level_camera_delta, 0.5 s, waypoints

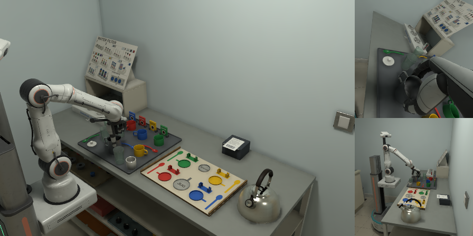R -367 1031 1622, 0 100 1, -16 -1 99, 72, tips 21 19 176, 34 113 178, 9 112 178, -14 57 92, -30 56 83. Base. Camera 1113, 0 48 88, 100 1 0

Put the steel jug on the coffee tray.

R501475500500500501483t502527496i499486498m499487497r500501492l500502493 B500499500
